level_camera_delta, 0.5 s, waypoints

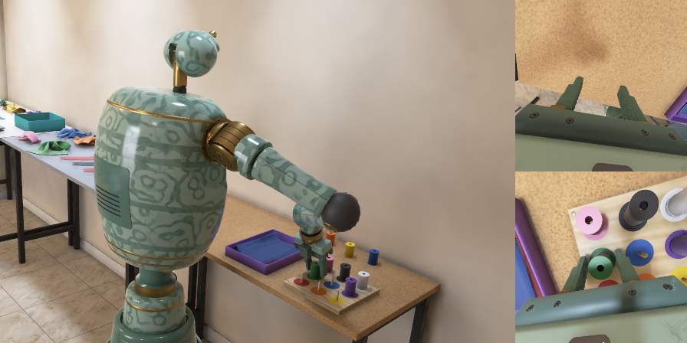R 239 730 1488, 24 94 23, 70 0 -72, 46. L -193 597 1959, 1 100 0, 76 -1 -65, 60. Base. Camera 754, 2 28 96, 100 -8 0

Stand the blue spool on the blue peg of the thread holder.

R500488500500501500500 L500500500 B500500500
